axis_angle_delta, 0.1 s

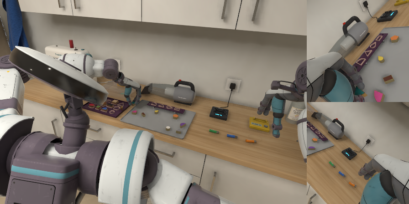R 384 -633 234, 0 0 -100, 100 0 0, 119, tips 21 -14 152, 30 130 154, 6 130 155. L 721 -30 65, 0 -2 -100, -74 67 -1, 11, tips 21 -40 153, 34 -71 155, 8 -73 154. Base. Camera -274 -297 623, 87 13 -48, 16 -99 3

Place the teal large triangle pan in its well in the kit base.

right position: 0.0 0.0 0.0; rotation: -0.91 0.40 0.07 0.1
left position: 2.5 5.1 0.0; rotation: 0.03 -0.02 1.00 15.6; gripper: 0.0; thumb: 0.1 -1.3 -0.4; index: -0.1 0.7 -0.3; middle: 0.0 0.6 -0.2
base: 0.0 0.0 0.0
